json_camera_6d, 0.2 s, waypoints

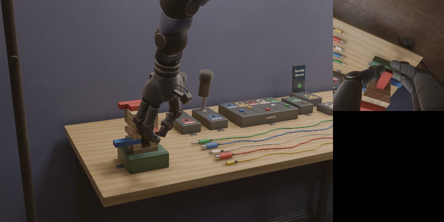R -24 56 1081, -13 85 52, -74 26 -62, 14, tips 0 -19 175, 15 13 176, -15 21 178. Base. Camera 532, 0 -95 -31
{"arm": {"position": [-0.024, 0.056, 1.081], "rotation": [0.663, 0.463, -0.589, -0.737, 0.264, -0.622], "gripper": 0.014, "thumb": [0.000, -0.019, 0.175], "index": [0.015, 0.013, 0.176], "middle": [-0.015, 0.021, 0.178]}, "base": [0.000, 0.000, 0.000]}

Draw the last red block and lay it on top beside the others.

{"arm": {"position": [-0.021, 0.057, 1.076], "rotation": [0.663, 0.463, -0.589, -0.737, 0.265, -0.622], "gripper": 0.000, "thumb": [0.000, -0.013, 0.173], "index": [0.015, 0.014, 0.175], "middle": [-0.015, 0.011, 0.175]}, "base": [0.000, 0.000, 0.000]}
